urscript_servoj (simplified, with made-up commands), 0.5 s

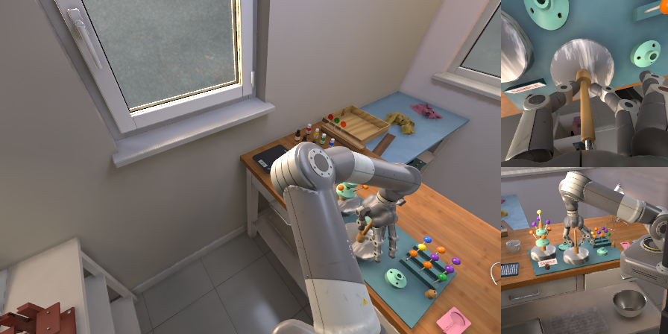R joints -43 62 -68 106 42 77 70, 577 -46 115, -5 -1 -100, -78 -62 5, 18, tips 0 -21 176, 30 103 172, 0 20 178, -30 102 172. Torso joints 898. Base. Camera 15 189 871, 66 28 -70, 39 -92 0
servoj([-0.7577, 1.0843, -1.1869, 1.8447, 0.7253, 1.3417, 1.2202])
rq_move(225)
set_thumb([0.000, -0.021, 0.176])
set_index([0.030, 0.103, 0.172])
set_middle([0.000, 0.020, 0.178])
set_ring([-0.030, 0.102, 0.172])
set_torso([0.898])
set_base([0.000, 0.000, 0.0000])

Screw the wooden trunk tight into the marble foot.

servoj([-0.4383, 1.0867, -0.9838, 1.5803, 0.4601, 1.7167, 1.1108])
rq_move(189)
set_thumb([0.000, -0.032, 0.176])
set_index([0.030, 0.124, 0.158])
set_middle([0.000, 0.030, 0.178])
set_ring([-0.030, 0.123, 0.158])
set_base([0.000, 0.000, -0.0001])
